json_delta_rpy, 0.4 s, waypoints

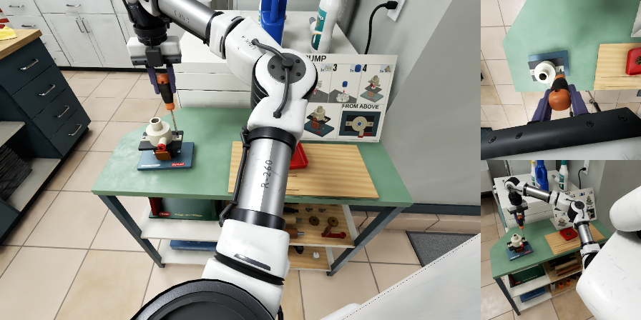R 821 -66 273, -1 2 -100, -26 -97 -2, 31. Base. Head -24 48. Camera 242 -32 590, 61 -27 -74, -40 -92 0

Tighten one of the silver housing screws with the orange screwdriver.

{"arm": {"position": {"x": 0.4, "y": -4.9, "z": -0.2}, "rotation": {"roll": -0.1, "pitch": -1.2, "yaw": 56.9}, "grip": 0.20}, "base": {"forward": -0.1, "left": -0.1, "turn_left": 0.0}}
